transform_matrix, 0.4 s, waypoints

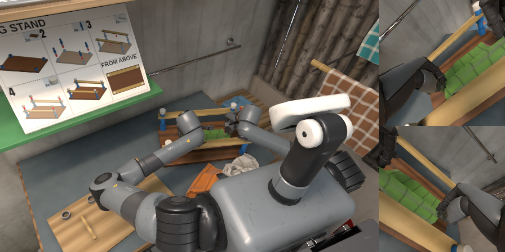R 530 -189 913, 0 0 -100, 99 -14 0, 0, tips 15 39 122, 24 49 125, 6 49 124, -13 48 121. L 561 3 910, 0 0 -100, -97 26 0, 0, tips 17 -47 122, 25 -59 124, 6 -55 125, -13 -51 121. Base. Camera -119 312 1730, 64 -30 -71, -36 -93 7
right matrix: 0.143 0.990 0.000 0.530 0.990 -0.143 -0.002 -0.189 -0.002 0.000 -1.000 0.913; gripper: 0.000; thumb: 0.015 0.039 0.122; index: 0.024 0.049 0.125; middle: 0.006 0.049 0.124; ring: -0.013 0.048 0.121
left matrix: -0.260 -0.966 0.000 0.561 -0.966 0.260 0.000 0.003 0.000 0.000 -1.000 0.910; gripper: 0.000; thumb: 0.017 -0.047 0.122; index: 0.025 -0.059 0.124; middle: 0.006 -0.055 0.125; ring: -0.013 -0.051 0.121
base: 0.000 0.000 0.000

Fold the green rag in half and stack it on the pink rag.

right matrix: 0.142 0.990 -0.001 0.538 0.990 -0.142 -0.002 -0.190 -0.002 -0.001 -1.000 0.905; thumb: 0.021 0.065 0.110; index: 0.023 0.031 0.116; middle: 0.006 0.042 0.120
left matrix: -0.260 -0.966 -0.001 0.569 -0.966 0.260 0.000 0.002 0.001 0.001 -1.000 0.903; thumb: 0.021 -0.072 0.109; index: 0.023 -0.045 0.119; middle: 0.006 -0.044 0.121
